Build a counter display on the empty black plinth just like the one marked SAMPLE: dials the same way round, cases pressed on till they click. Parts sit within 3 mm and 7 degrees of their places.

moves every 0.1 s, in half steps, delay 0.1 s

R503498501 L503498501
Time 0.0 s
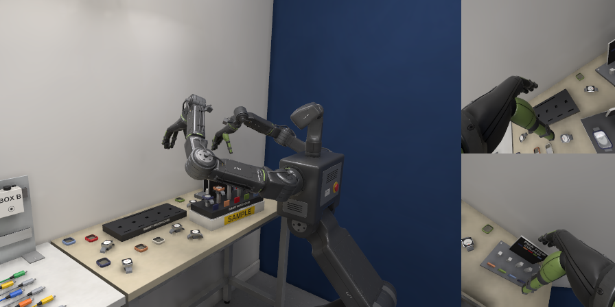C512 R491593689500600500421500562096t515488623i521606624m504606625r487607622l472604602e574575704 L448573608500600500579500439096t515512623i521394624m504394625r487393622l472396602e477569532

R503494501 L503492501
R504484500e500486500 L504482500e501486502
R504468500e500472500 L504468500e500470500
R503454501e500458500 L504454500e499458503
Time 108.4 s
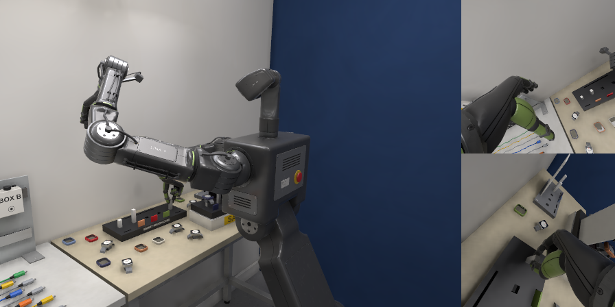C512 R435640625493599491566511575003t516534624i517558625m507545563r490543556l478541551e496575615 L393542539500600500579500439096t515512623i521394624m504394625r487393622l472396602e422538463

R504500500
hold
R504498500
hold
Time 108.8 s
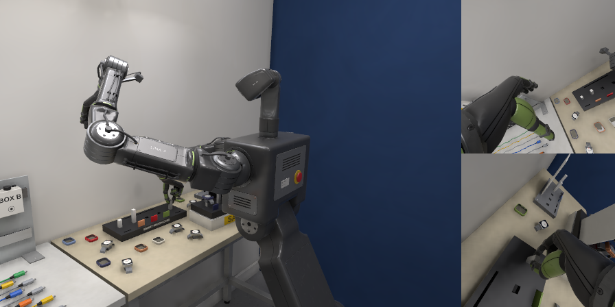C512 R435641625493599491566511575003t516534624i517558625m507545563r490543556l478541551e497575615 L393542539500600500579500439096t515512623i521394624m504394625r487393622l472396602e422538463

hold
R503506501
R503512501
R504514500
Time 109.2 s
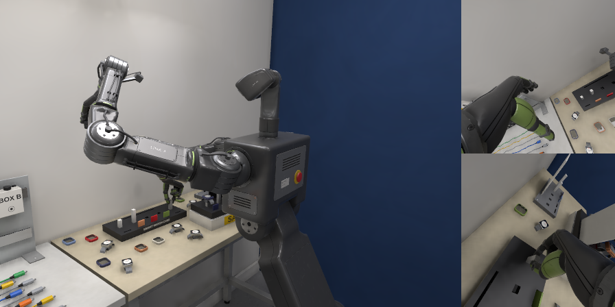C512 R435642625493599491566511575003t516534624i517558625m507545563r490543556l478541551e496576614 L393542539500600500579500439096t515512623i521394624m504394625r487393622l472396602e422538463

R504510500
hold
R504500500
hold
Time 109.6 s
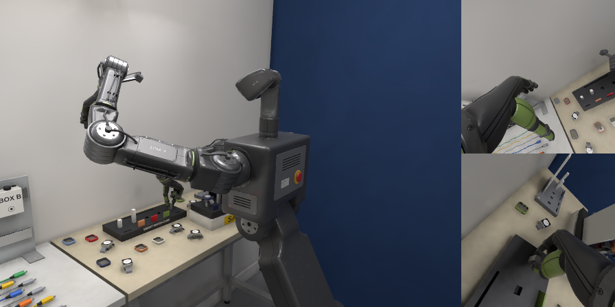C512 R435644625493599491566511575003t516534624i517558625m507545563r490543556l478541551e496576614 L393542539500600500579500439096t515512623i521394624m504394625r487393622l472396602e422538463

hold
Rt501507498i500493498
Rt500501500i500500501
Rt500498500i500502500
Rt500496500i500504500
Rt500494500i500507499m500500502r500499502l500499502
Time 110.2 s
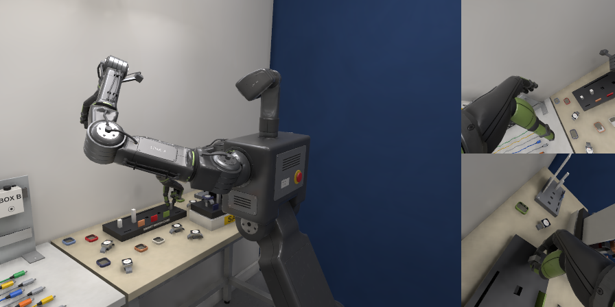C512 R435644625493599491566511575006t516532624i517560626m507545563r490543556l478541551e496577614 L393542539500600500579500439096t515512623i521394624m504394625r487393622l472396602e422538463

Rt499494500i499507499m500499506r500499504l500499504
Rt499498500i499504500m500499504l500499503
Rm499500506r500499506l501499505
Rm499499505l501499504
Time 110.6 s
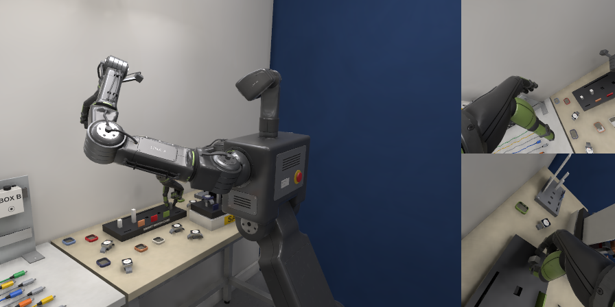C512 R435644625493599491566511575014t515527624i516567625m507544568r490542560l478540555e496577614 L393542539500600500579500439096t515512623i521394624m504394625r487393622l472396602e422538463

Rm500499505r500499505l501499504
Rr500500502
Rm500500502r500500502
hold
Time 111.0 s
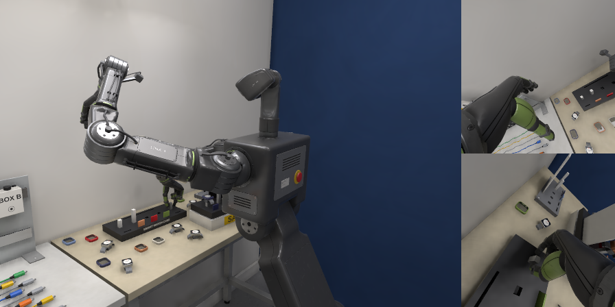C512 R435644625493599491566511575013t515527624i516567625m506543574r490541566l479539559e496577614 L393542539500600500579500439096t515512623i521394624m504394625r487393622l472396602e422538463

R503492501
R503482501
R504466500
R504452500500496500500
R507444505502492499500
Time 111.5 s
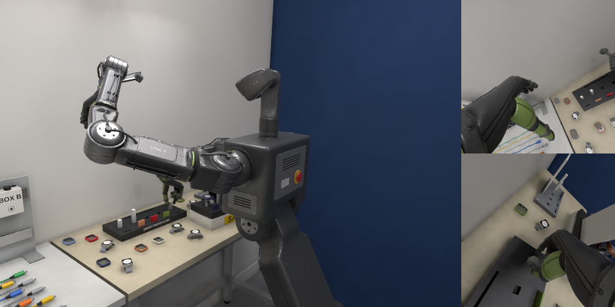C512 R435639625493599491565511575013t515527624i516567625m506543574r490541566l479539559e497573616 L393542539500600500579500439096t515512623i521394624m504394625r487393622l472396602e422538463

R514440513504488498500
R520440521504484498500
R528444533505480497500e526458536
R536450544504476495500e534454543
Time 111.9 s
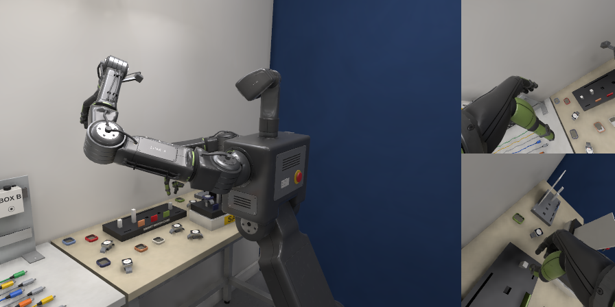C512 R438627628495600493558508581013t515527624i516567625m506543574r490541566l479539559e501565623 L393542539500600500579500439096t515512623i521394624m504394625r487393622l472396602e422538463

R545454556506472495500e548466549
R553460567509466495500
R559468575510462497500
R564474579510460497500
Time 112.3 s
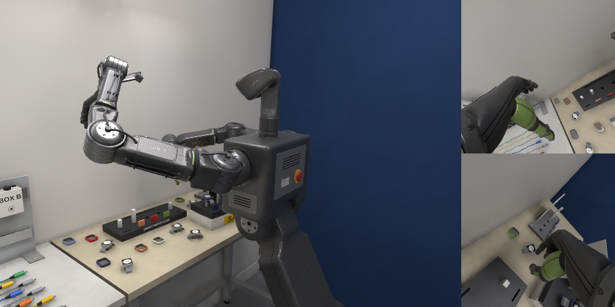C512 R447618641500600499538501593013t515527624i516567625m506543574r490541566l479539559e515558635 L393542539500600500579500439096t515512623i521394624m504394625r487393622l472396602e422538463

R565482581512458496500
R566488583512456498500
R568492584513454500500
R569494586513452500500
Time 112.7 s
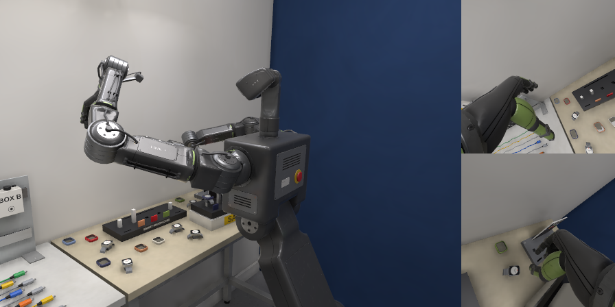C512 R461615659501600507506493600013t515527624i516567625m506543574r490541566l479539559e537554646 L393542539500600500579500439096t515512623i521394624m504394625r487393622l472396602e422538462

R569496586513452502500
R569498586512454505500
R568500584512454505500
R567502585512456505500
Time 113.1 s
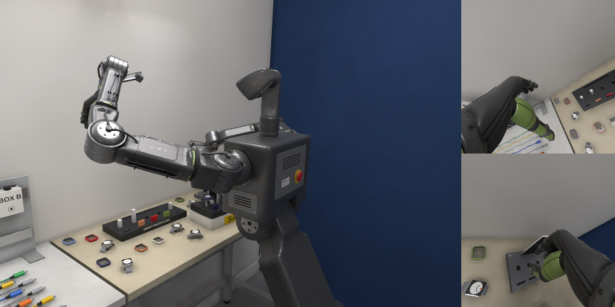C512 R475615678495599515472484595013t515527624i516567625m506543574r490541566l479539559e564556650 L394542539500600500579500439096t515512623i521394624m504394625r487393622l472396602e422538462

R567504585512458505500
R566510583510460506500
R563518578508464507500
R557526570506468508500
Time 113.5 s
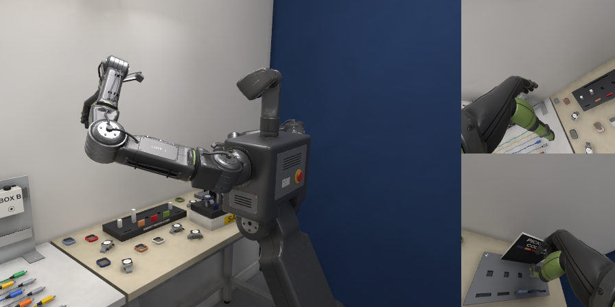C512 R489617696487597520445476580013t515527624i516567625m506543574r490541566l479539559e583559647 L394542539500600500579500439096t515512623i521394624m504394625r487393622l472396602e422538463

R547532559505474506500
R535532545505480504500
R522532529505486504500
R513530516504490503500
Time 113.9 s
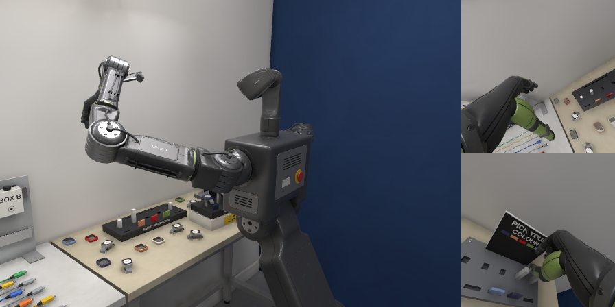C512 R498625709479596521432471567013t515527624i516567625m506543574r490541566l479539559e587562646 L394542540500600500579500439096t515512623i521394624m504394625r487393622l472396602e422538463

R507530505501492502500
R504524500501494502500
R504520498501496502500
R501512497
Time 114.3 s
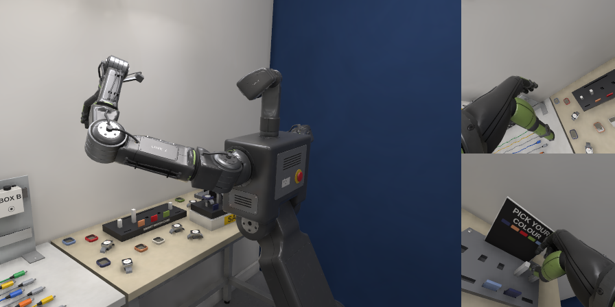C512 R499631710477595520429470564013t515527624i516567625m506543574r490541566l479539559e586563646 L394542540500600500579500439096t515512623i521394624m504394625r487393622l472396602e422538463

hold
hold
hold
hold
hold
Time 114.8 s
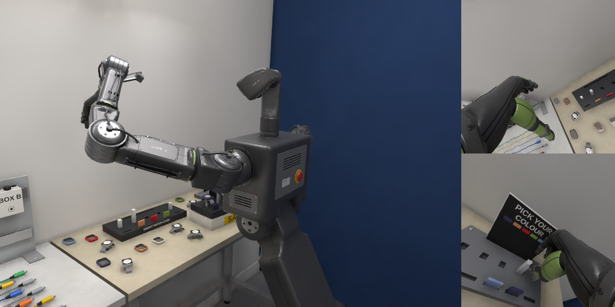C512 R499632710477595520429469563013t515527624i516567625m506543574r490541566l479539559e586563646 L394542540500600500579500439096t515512623i521394624m504394625r487393622l472396602e422538463

R498496496
R497496495
hold
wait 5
R501506497501492497500
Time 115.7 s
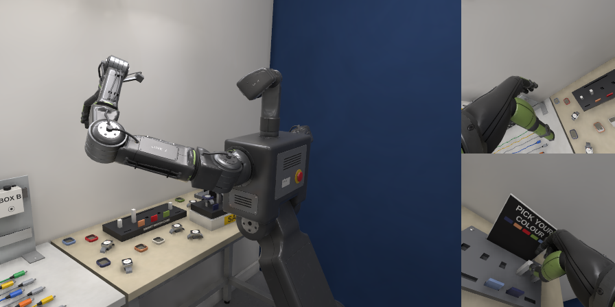C512 R498632709477595520429469563013t515527624i516567625m506543574r490541566l479539559e586563646 L394542540500600500579500439096t515512623i521394624m504394625r487393622l472396602e422538463

R501516497501484497500
R500520500
R502522499
R503522496
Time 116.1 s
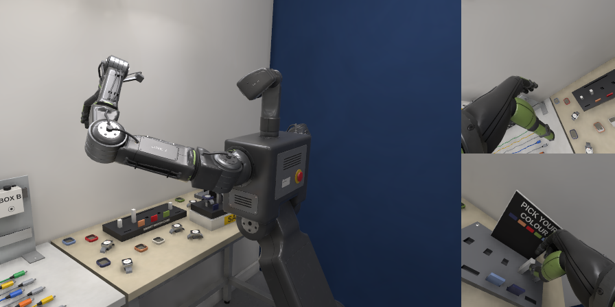C512 R498635709476595519424470558013t515527624i516567625m506543574r490541566l479539559e583562647 L394542540500600500579500439096t515512623i521394624m504394625r487393622l472396602e422538463

R501514497
R501510497
R501510497
hold
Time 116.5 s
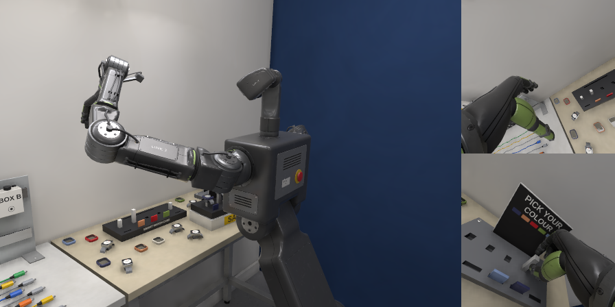C512 R499639709477595519424470558013t515527624i516567625m506543574r490541566l479539559e582564647 L394542540500600500579500439096t515512623i521394624m504394625r487393622l472396602e422538463

hold
hold
Rt500503500i500495500
hold
Rt500503501i500495500
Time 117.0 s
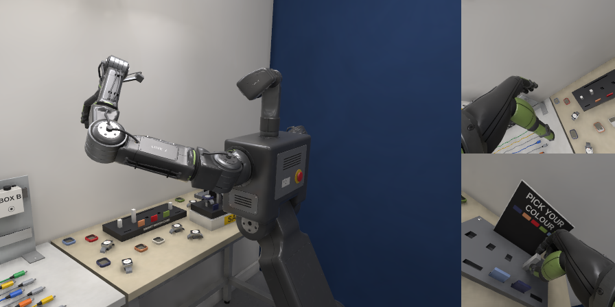C512 R499640709477595519424470558009t515529624i516563626m506543574r490541566l479539559e582564647 L394542540500600500579500439096t515512623i521394624m504394625r487393622l472396602e422538463

Rt499503501i500495500
Rt499504500i500495500
Rt500506500i501494500
Rt500504499i500497499
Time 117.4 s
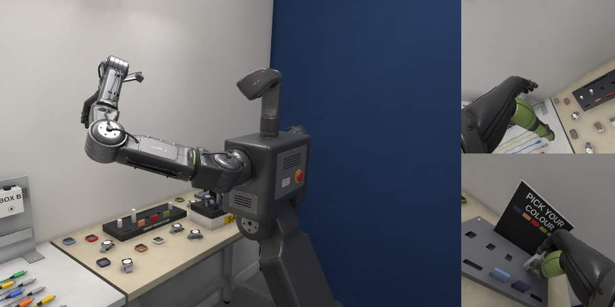C512 R499640709477595519424470558004t515532625i516559626m506543574r490541566l479539559e582564647 L394542540500600500579500439096t515512623i521394624m504394625r487393622l472396602e422538463

Rt501509497i501491497m500500498r500500498l500500499
Rt501514495i502486494m500500497r500500497l501500497
Rt502516494i503484494m500500497
Rt502517495m500500497r500500497l501501497
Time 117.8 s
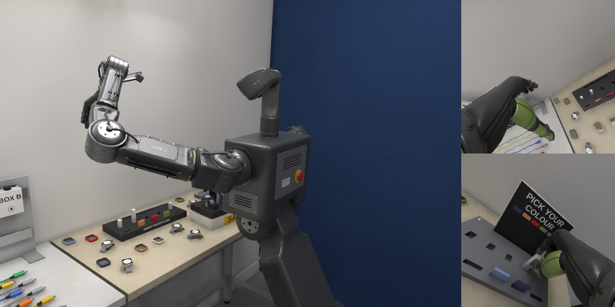C512 R499640709477595519424470558002t515533624i516558625m506543572r490541564l479539558e582564647 L394542540500600500579500439096t515512623i521394624m504394625r487393622l472396602e422538463

Rm500500497r500500497l501500497
Rm500500497l500500498
Rm500500497r500500497l500500498
hold
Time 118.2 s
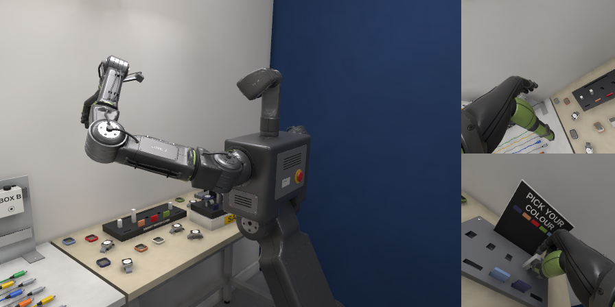C512 R499640709477595519424470558002t515534624i516558626m506544567r490540559l479539554e582564647 L394542540500600500579500439096t515512623i521394624m504394625r487393622l472396602e422538463

Ri502484494m500500497r500501497l500501498
R501488497
R501474497m500500497r500501498l500501498
R500458496503500501500e508478498 Le499502503
R498448492e514484497
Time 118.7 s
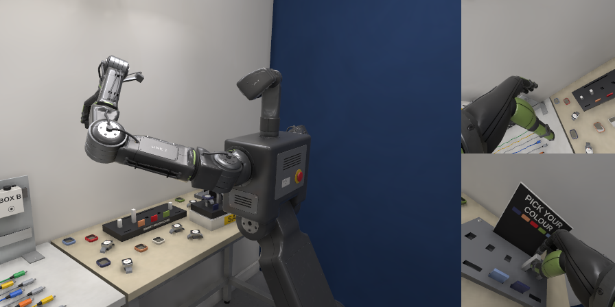C512 R499636709476595519424470558002t515534625i516558625m506544564r490541557l478541551e583562647 L394542540500600500579500439096t515512623i521394624m504394625r487393622l472396602e422538463

R492442484500500500500m500501499r499501499l500501499e518492495
R485444476
R474446464
R466454452499502498500
